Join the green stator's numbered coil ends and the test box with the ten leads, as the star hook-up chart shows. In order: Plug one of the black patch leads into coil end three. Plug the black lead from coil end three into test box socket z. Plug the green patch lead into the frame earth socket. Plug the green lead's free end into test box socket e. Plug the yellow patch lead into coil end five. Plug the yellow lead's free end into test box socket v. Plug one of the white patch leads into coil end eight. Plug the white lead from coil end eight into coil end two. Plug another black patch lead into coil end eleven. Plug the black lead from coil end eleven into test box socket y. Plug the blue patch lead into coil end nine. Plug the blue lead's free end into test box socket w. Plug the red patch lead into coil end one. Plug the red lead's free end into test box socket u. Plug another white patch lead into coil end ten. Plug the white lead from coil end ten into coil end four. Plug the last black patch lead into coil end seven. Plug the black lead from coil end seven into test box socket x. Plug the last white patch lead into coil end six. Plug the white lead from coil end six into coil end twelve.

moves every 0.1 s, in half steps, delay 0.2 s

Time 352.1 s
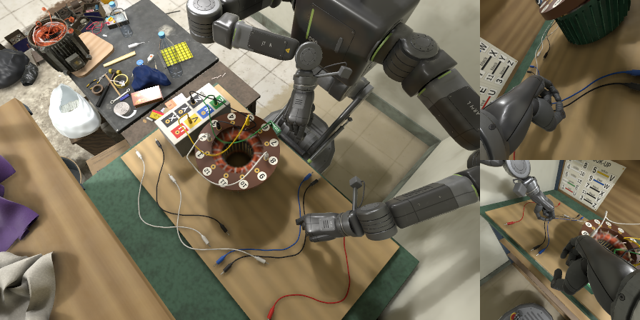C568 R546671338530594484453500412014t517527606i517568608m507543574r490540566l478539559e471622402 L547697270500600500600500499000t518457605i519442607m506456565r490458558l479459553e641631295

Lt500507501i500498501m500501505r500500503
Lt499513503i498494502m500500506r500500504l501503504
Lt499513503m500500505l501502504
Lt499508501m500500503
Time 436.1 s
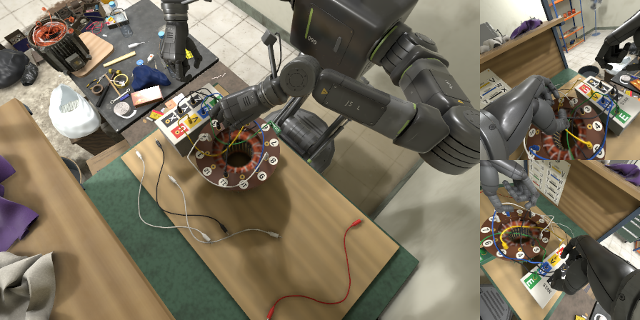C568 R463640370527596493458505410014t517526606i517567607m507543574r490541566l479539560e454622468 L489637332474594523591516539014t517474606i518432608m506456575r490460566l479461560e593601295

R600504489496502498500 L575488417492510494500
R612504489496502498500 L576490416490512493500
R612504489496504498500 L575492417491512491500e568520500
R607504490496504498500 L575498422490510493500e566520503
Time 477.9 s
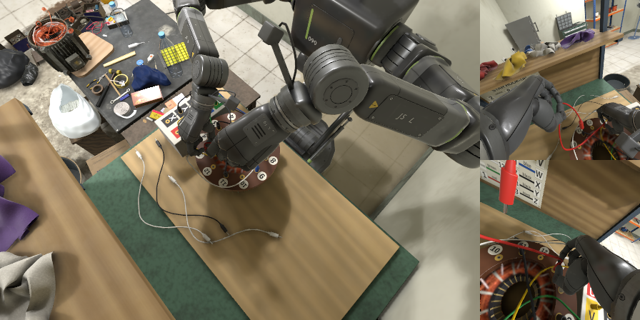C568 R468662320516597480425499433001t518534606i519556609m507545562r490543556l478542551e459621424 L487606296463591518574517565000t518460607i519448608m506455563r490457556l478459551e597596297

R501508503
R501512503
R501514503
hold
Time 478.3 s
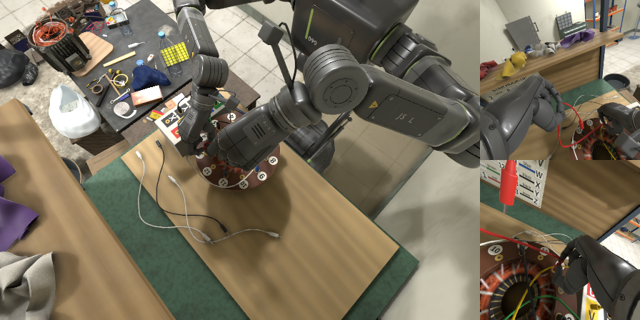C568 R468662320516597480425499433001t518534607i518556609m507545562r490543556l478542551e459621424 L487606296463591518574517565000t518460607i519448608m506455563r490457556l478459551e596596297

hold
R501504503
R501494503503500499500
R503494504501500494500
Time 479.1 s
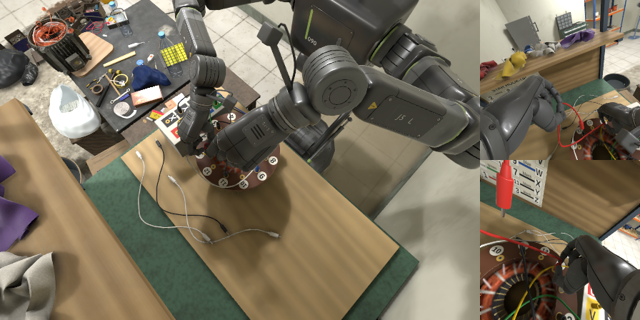C568 R469662320521596481425503433001t518534607i518555609m507545562r490543556l478542551e458622424 L487606296463591518574517565000t518460607i519448608m506455563r490457556l478459551e597596297

R501508503
hold
hold
hold
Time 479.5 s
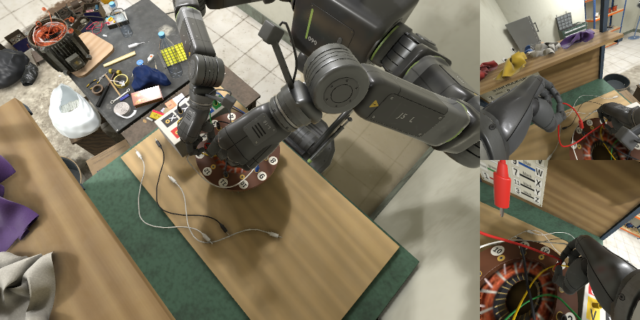C568 R469662320522596480425503433001t518534607i518555609m507545562r490543556l478542551e458622424 L487605296463591518574517565000t518460607i519448608m506455563r490457556l478459551e597596297

hold
R503512504
R503514504
R503516504
hold
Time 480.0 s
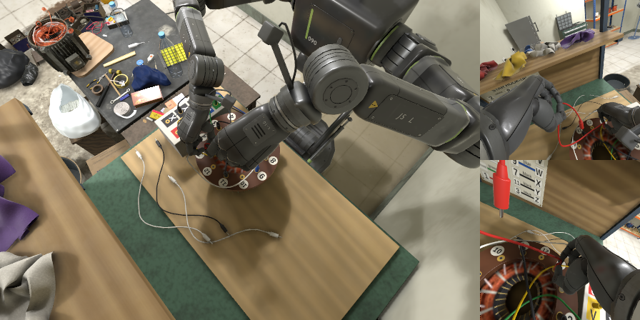C568 R469662320522596480425503433001t518534607i518556609m507545562r490543556l478542551e458622424 L487606296463591518574517565000t518460607i519448608m506455563r490457556l478459551e597596297

hold
R501506503
R501498503502500501500
R502492501501500507500
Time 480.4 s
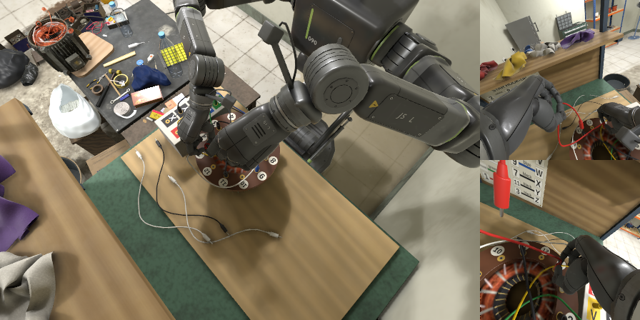C568 R469662320522596480425503433001t519534607i518555609m507545562r490543556l478542551e458622424 L487605296463591518574517565000t518460607i519448608m506455563r490457556l478459551e596596297

R501488503500500513500
R501492503501500516500
R501500503500500513500
R501508503
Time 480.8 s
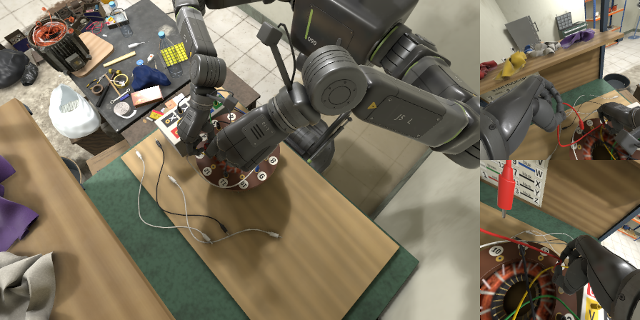C568 R468661320517597481425500433001t518534608i518555609m507545562r490543556l478542551e459621424 L487606296463591518574517565000t518460607i519448608m506455563r490457556l478459551e597596297

R501512503
R498510504
hold
hold
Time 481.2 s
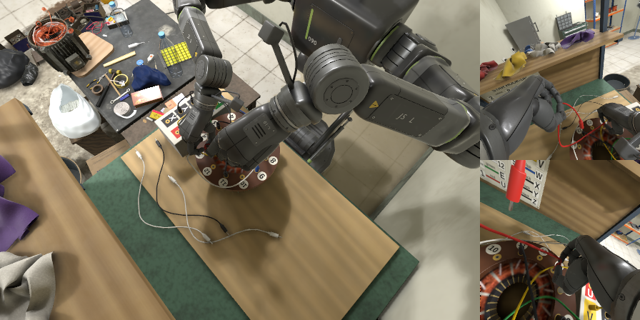C568 R468662320511597480426495433001t518534607i518555609m507545562r490543556l478542551e459620423 L487605296463591518574517565000t518460607i519448608m506455563r490457556l478459551e597596297

hold
R501512503
R501514503
R500516504
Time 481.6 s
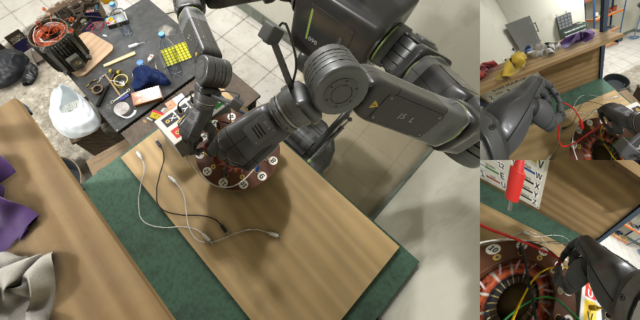C568 R468662320512597480426495433001t519534607i518555609m507545562r490543556l478542551e459621423 L487606296463591518574517565000t518460607i519448608m506455563r490457556l478459551e596596297

hold
hold
R498506504
R500498504503500499500
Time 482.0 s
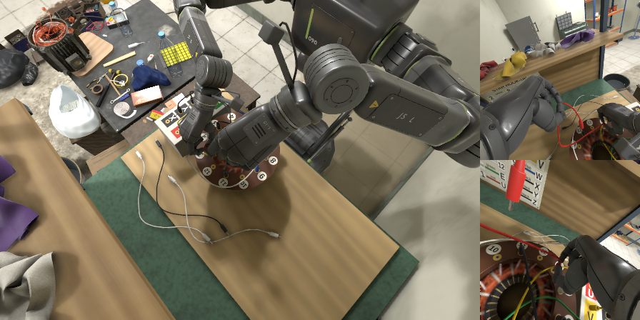C568 R468662320511597480426495433001t519534607i518555609m507545562r490543556l478542551e459621423 L487605296463591518574517565000t518460607i519448608m506455563r490457556l478459551e596596297

R501494503505500496500
R503490504507500490500
R503494504506500489500
R503500504505500491500
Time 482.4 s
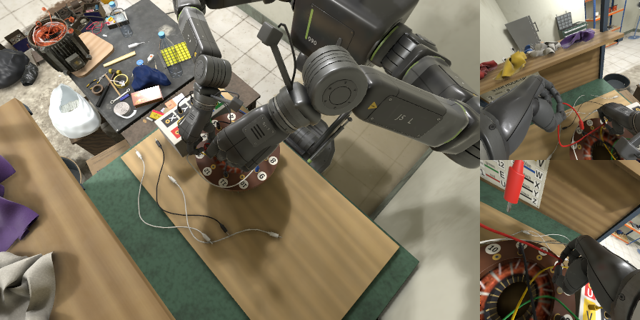C568 R468662320513598482426497433001t519534608i518555609m507545562r490543556l478542551e459620423 L487606296463591518574517565000t518460607i519448608m506455563r490457556l478459551e596596297

R503510504e501500498
R501510503
R501508503
R501508503501500498500
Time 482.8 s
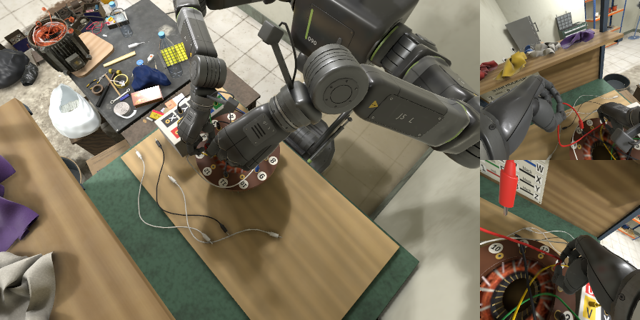C568 R469662321519597485426504433001t519534608i518555609m507545562r490543556l478542551e459620422 L487605296463591518574517565000t518460607i519448608m506455563r490457556l478459551e597596297

hold
hold
hold
hold
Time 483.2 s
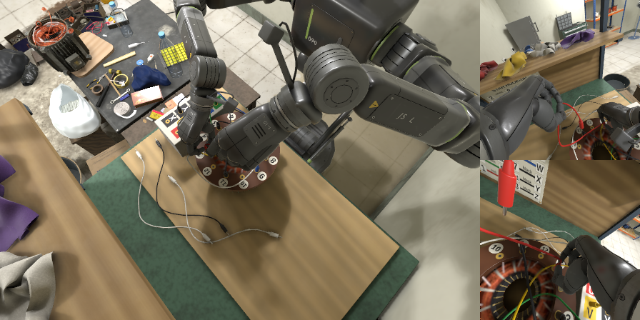C568 R469662321519597485426504433001t519534607i518555609m507545562r490543556l478542551e459620422 L487605296463591518574517565000t518460607i519448608m506455563r490457556l478459551e597596297

R501512503
R501514503
R500516504
hold
hold
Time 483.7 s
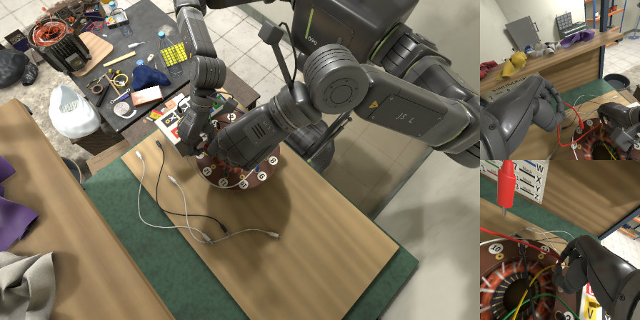C568 R468662321519597485426504433001t519534607i518556609m507545562r490543556l478542551e459620422 L487605296463591518574517565000t518460607i519448608m506455563r490457556l478459551e597596297

hold
R503506504
R503496504500500500500
R501492503495500504500
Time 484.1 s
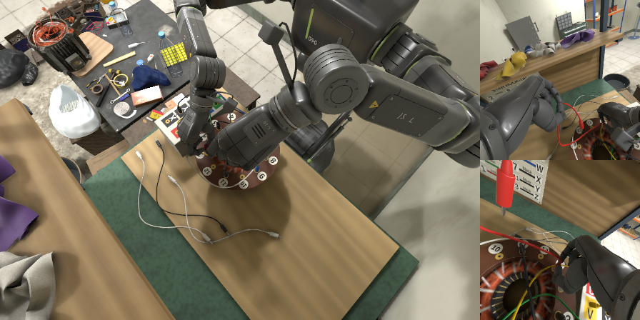C568 R468662321519597485426504433001t519534607i518556609m507545562r490543556l478542551e459620422 L487606296463591518574517565000t518460607i519448608m506455563r490457556l478459551e596596297

R499490502489500508500
R501494503486500509500
R501502503487500507500
R502508501
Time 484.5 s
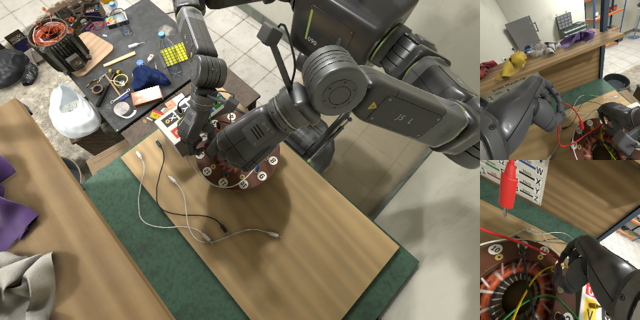C568 R468661320517597482425500433001t519534608i518555609m507545562r490543556l478542551e459620423 L487606296463591518574517565000t518460607i519448608m506455563r490457556l478459551e597596297

R500510500
R501508503
Rt501518489i504483488
hold
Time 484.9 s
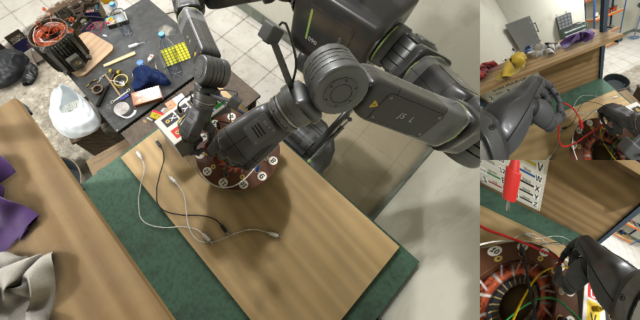C568 R468663320514596477426494433001t518534608i518555609m507545562r490543556l478542551e458622425 L487605296463591518574517565000t518460607i519448608m506455563r490457556l478459551e597596297

Rt501519488i504482487
hold
Rt502522485i505479484
R501508503t503528479i506475478m500500501
